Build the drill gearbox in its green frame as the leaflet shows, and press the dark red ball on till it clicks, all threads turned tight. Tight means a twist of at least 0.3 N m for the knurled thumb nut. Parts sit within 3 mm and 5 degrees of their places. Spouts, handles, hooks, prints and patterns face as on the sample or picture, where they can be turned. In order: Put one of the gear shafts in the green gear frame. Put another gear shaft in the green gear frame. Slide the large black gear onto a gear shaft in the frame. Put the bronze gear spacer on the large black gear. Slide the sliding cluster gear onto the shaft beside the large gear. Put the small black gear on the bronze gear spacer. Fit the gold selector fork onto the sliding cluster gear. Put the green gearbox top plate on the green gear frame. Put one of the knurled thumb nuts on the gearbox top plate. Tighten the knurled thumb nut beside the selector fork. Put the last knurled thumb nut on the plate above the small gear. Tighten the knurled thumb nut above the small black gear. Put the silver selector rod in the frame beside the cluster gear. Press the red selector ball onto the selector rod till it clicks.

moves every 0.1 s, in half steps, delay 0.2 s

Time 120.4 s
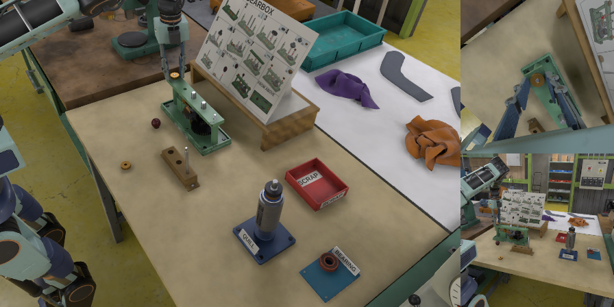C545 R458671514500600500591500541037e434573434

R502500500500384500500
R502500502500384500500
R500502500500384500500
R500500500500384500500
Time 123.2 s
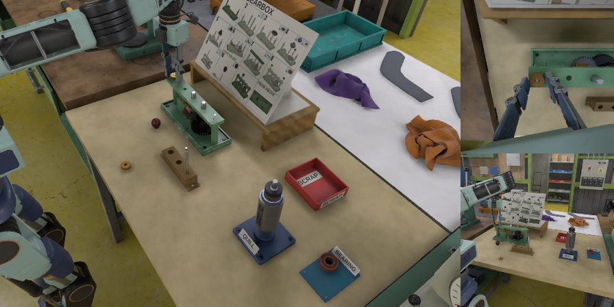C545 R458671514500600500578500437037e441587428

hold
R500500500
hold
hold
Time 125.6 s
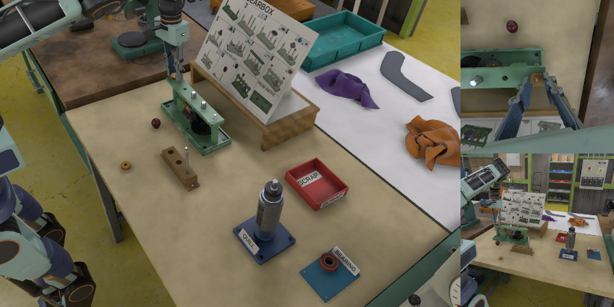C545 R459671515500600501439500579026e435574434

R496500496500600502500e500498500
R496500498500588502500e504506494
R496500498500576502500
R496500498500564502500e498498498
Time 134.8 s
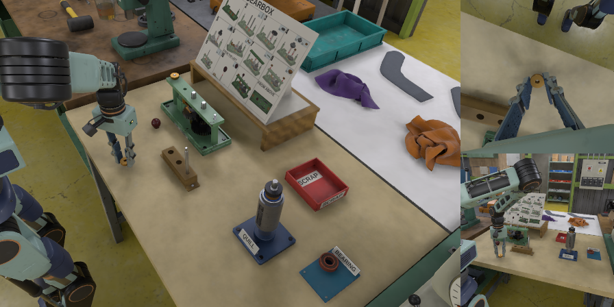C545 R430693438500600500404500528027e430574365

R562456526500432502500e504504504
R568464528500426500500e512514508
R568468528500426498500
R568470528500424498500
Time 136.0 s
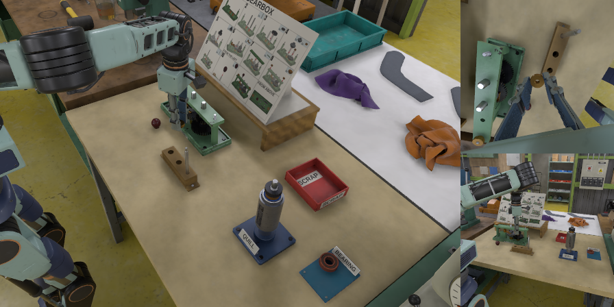C545 R472670455499600500474500403027e437578378

R570472528500428498500e516510546
R568474526500440498500e512498552
R560478526500456498500e510502548
R542496518500476498500
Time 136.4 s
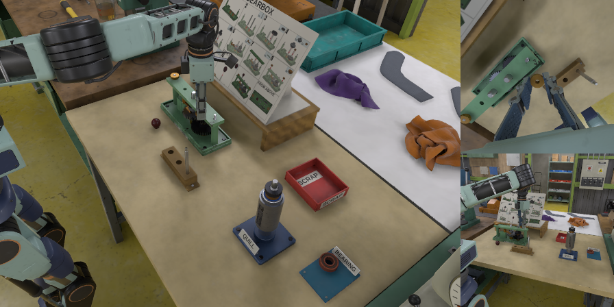C545 R487663461499600500525500403027e441579388

R526514508500490498500
R512512504
hold
hold
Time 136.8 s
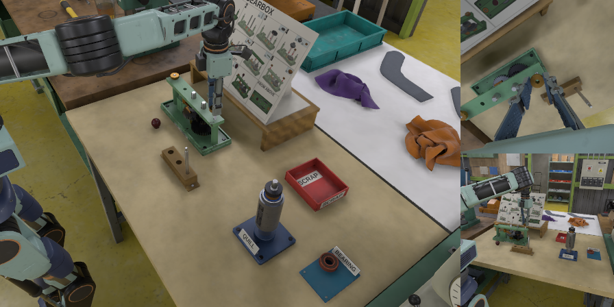C545 R494664464500600500536500407027e442582394

hold
R500502500
R500504500
R500508500
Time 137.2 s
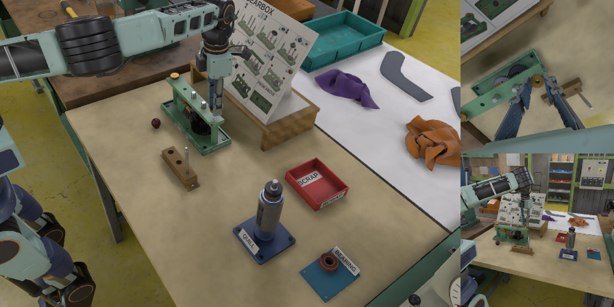C545 R494664464500600500536500407027e442582393

R500512500502500500500
R498512500
R500510498
R500510500
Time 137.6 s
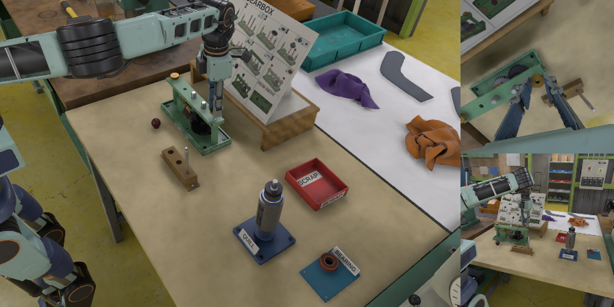C545 R494666464500600501536501407027e443583393

R500510500
R500512498
R498512498
R498510498e502498508
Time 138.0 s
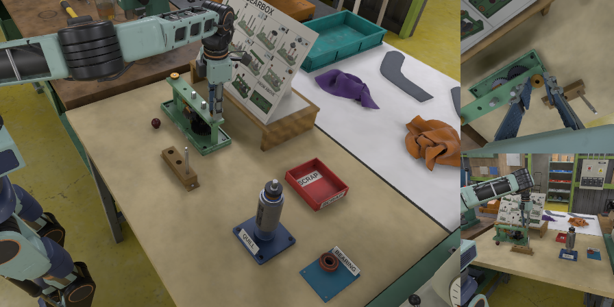C545 R494669464501600501536501407027e443584393

R498506498e498490508
Re500494508
hold
hold
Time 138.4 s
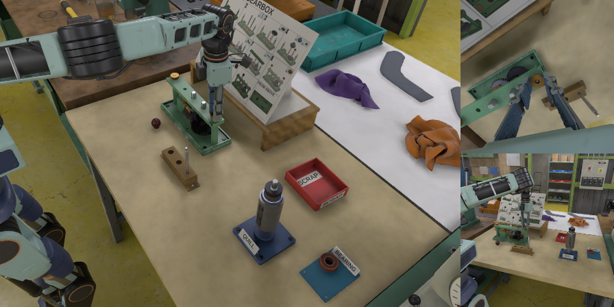C545 R494670464501600501536501407027e443583393

R498504498498544502500
R498504498500590502500
R498504498500608502500
R498504498500608502500
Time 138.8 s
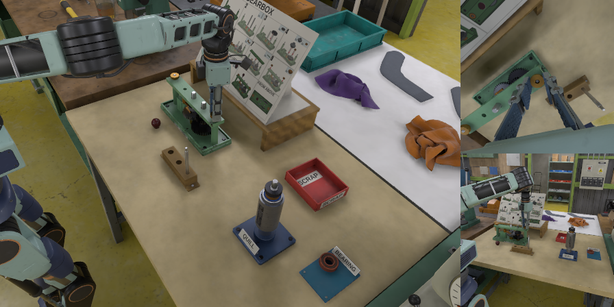C545 R494670464501600501505501400027e442581394

R498504498500610502500
R498504500500608502500
R498504500502610502500
R498504500502610502500
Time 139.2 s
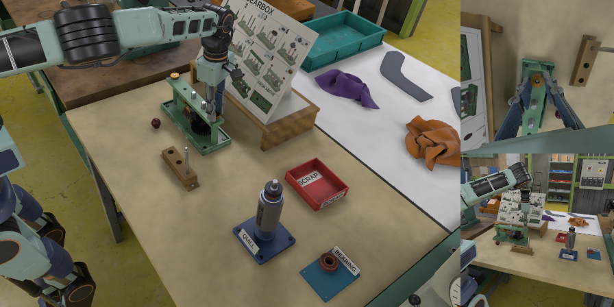C545 R494670464501600500432501427027e441577397

R498504500502612502500e492476516
R498504500500610502500
R498504500500608502500
R498504500500610500500
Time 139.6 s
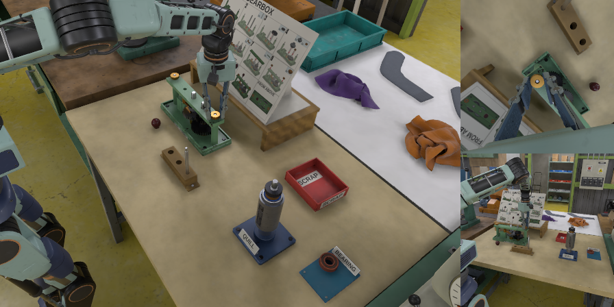C545 R494670464500600501400500499027e440573400

R498504500500608502500e496492506
R500504500502610502500
R500504500502608500500e500500498
R500504500502610502500e502506496
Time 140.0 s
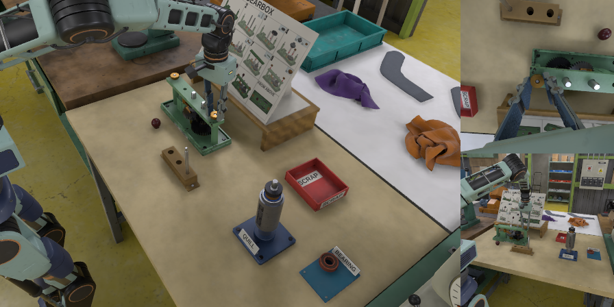C545 R494670464501600501430500571027e439570402

R500504500502608502500e504508496
R500504500502608502500e502502498
R500504498502608502500e502504496
R500504498502612500500e500500498
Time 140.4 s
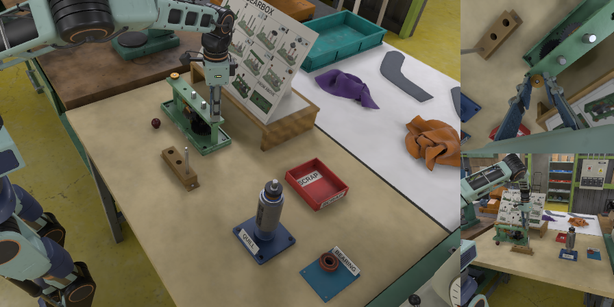C545 R494670464500600500502500600027e439570402

R500504498502612500500e500502494
R500504498502608500500
R500504498502608500500e500500494
R500504498502610500500e500500494
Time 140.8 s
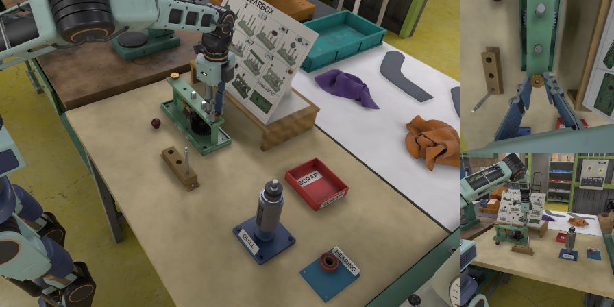C545 R494670464500600500574500567027e439570403

R500504498502610500500e500500494
R498504498500602500500
R498504498500564498500
R498504498500524498500
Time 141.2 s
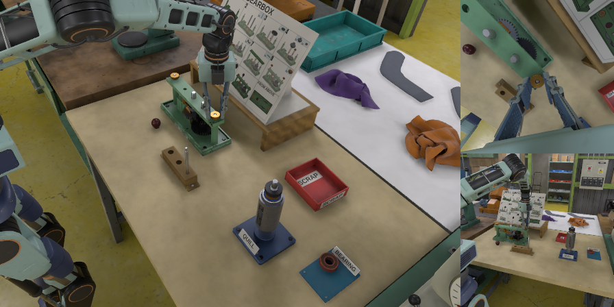C545 R494670464500600501600500494027e439570403

hold
hold
R500500500500500500500
hold
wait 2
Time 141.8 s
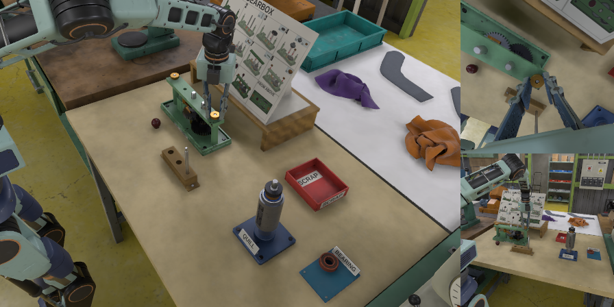C545 R494670464500600501599500484027e438569403

R500500500500500500510
hold
hold
hold
R500500500500496500500
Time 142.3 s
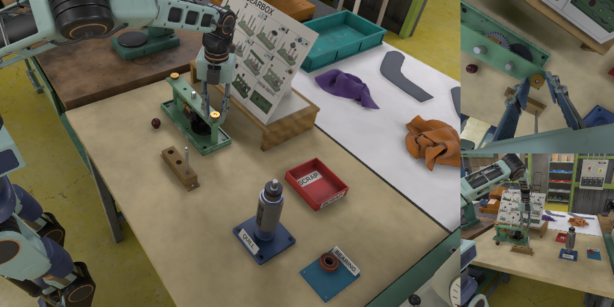C545 R494670464500600501599500484037e438569403

R500502500500460498500
R498504498500416498500
R498502498500392500500
R500500500500382500500
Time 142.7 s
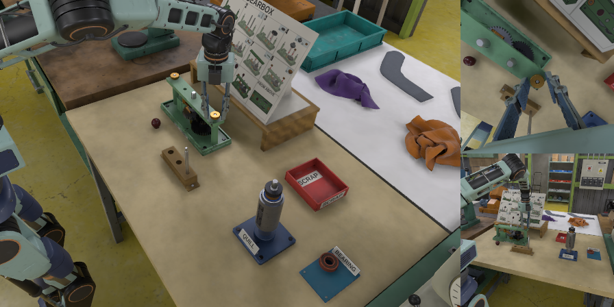C545 R494670464500600501599499514037e439570402

R502500500500382500500
R500500500498384500500
R500500498500384500500
R500502498500382500500
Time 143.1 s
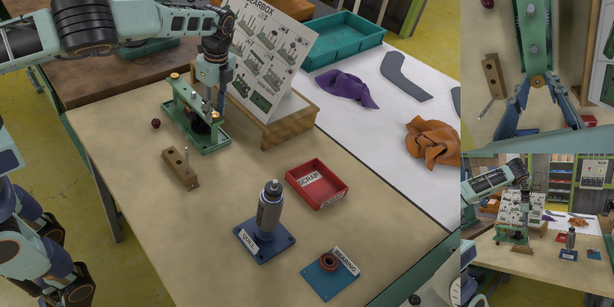C545 R494670464500600501553499585037e441576398

R500500500500382498500
R500500502500384500500
R500500500500384500500
R500502500498384500500
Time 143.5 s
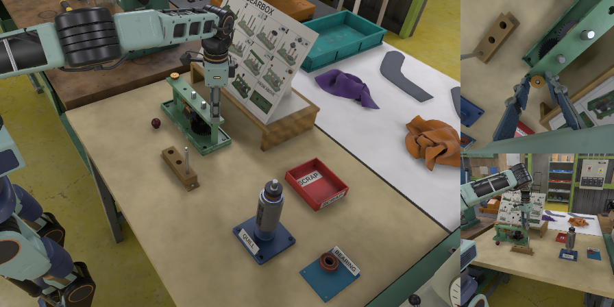C545 R494670464500600501468499595037e442580395

R500500500498382498500e500500500
R500500500500382500500
R500500500500382500500e498498498
R500500500500384500500e498494502
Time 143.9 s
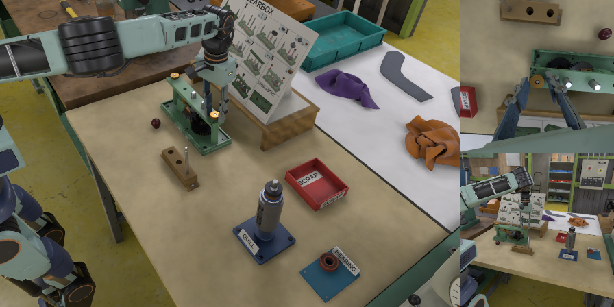C545 R494670464500600501407500537037e443582394

R498498502500384498500
R500500500500384500500e500498502
R500502498498384500500
R500500500500382498500e500500500
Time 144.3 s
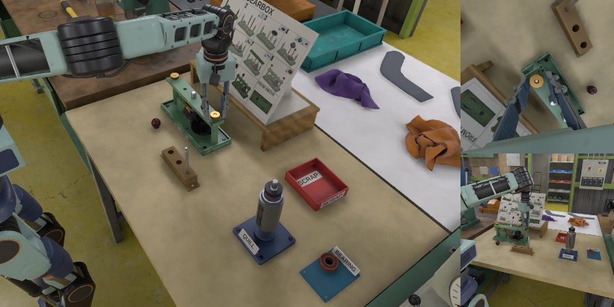C545 R494670464500600501412500453037e443582394

R498500500500384500500e498496500
R502498498500384500500
R502498502500382500500e500498504
R500502500500386498500
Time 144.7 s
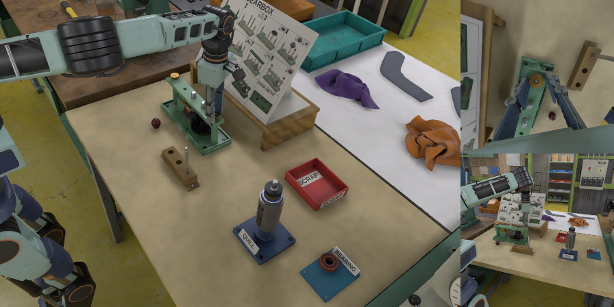C545 R494670464500600501480501402037e443582394

R498500500500422498500e500498498
R500500500500468500500
hold
hold
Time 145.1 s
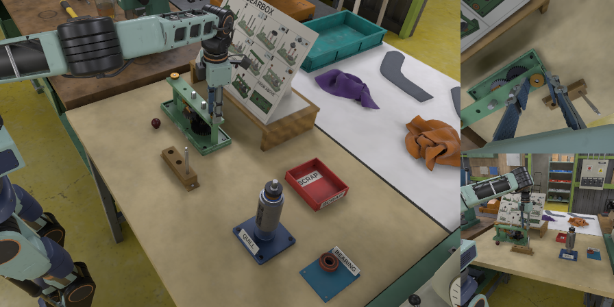C545 R494670464500600501536501407037e443582394

R498500500500500500463
hold
hold
hold
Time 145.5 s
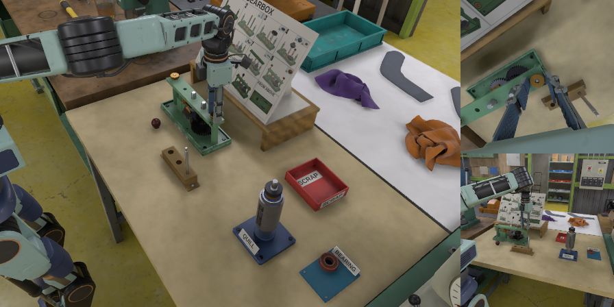C545 R494670464500600501536501407030e443582394

hold
hold
R500500500500504500500
R500500500500536500500
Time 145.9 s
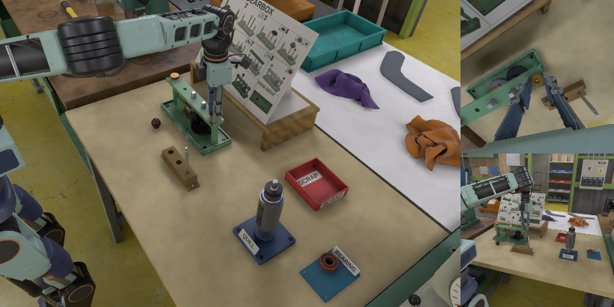C545 R494670464500600501536501407027e443582394

R500500500500578500500
R500500500500602500500
R502500500500608500500
R502500498500608500500
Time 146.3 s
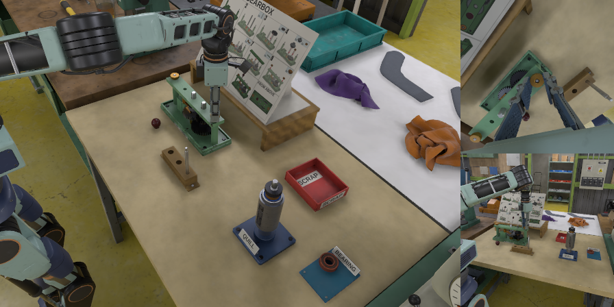C545 R494670464500600501489501401026e442580395

R500500498500608500500
R500500498500610500500e492476514
R500500498502608500500
R500500496502608500500
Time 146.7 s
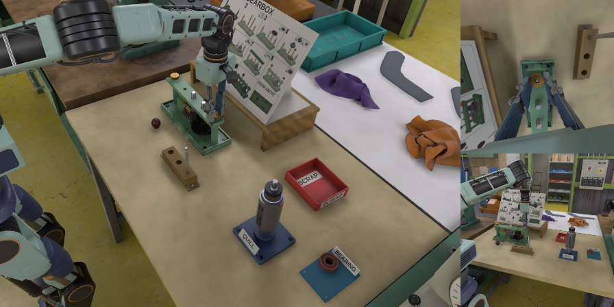C545 R494670465500600500420500440026e441575398

R500500496502608500500
R500500496500608500500e490476518
R498500496500610500500e494484512
R498500496500608500500
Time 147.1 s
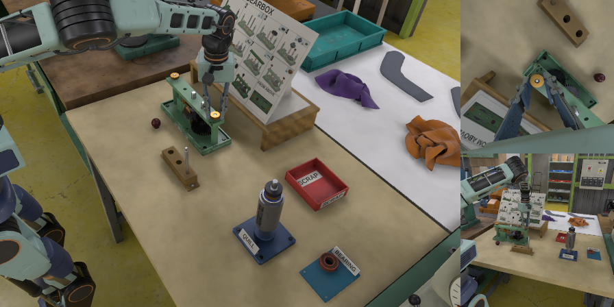C545 R494670465500600501401500515026e439571401

R498500496500608502500e500500498
R498500498500608502500
R496500498500608502500e500502496
R496500498500608502500
